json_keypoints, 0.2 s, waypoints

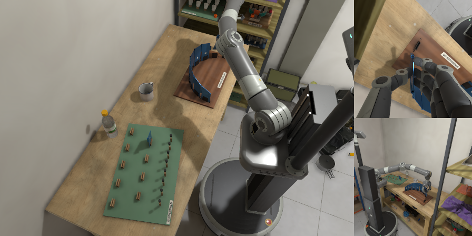R 293 -697 187, 13 1 -99, -36 93 -4, 0, tips 0 -12 175, 30 8 178, 0 8 177, -30 10 178. Base. Camera 361 697 1338, 9 -55 -83, -99 -15 0
{"arm": {"points": [278.1, -698.2, 305.7, 296.7, -706.6, 187.1, 289.5, -688.0, 186.3], "thumb": [0.0, -12.0, 174.9], "index": [30.3, 8.1, 177.9], "middle": [0.0, 8.1, 177.1], "ring": [-30.3, 9.8, 177.8]}, "base": [0.0, 0.0, 0.000]}

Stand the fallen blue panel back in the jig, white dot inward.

{"arm": {"points": [285.5, -707.5, 303.2, 302.4, -706.3, 184.0, 295.8, -687.4, 184.9], "thumb": [0.0, 2.8, 167.6], "index": [30.3, -1.7, 173.9], "middle": [0.0, 1.3, 174.0], "ring": [-30.3, 0.8, 174.3]}, "base": [0.1, 0.0, 0.000]}
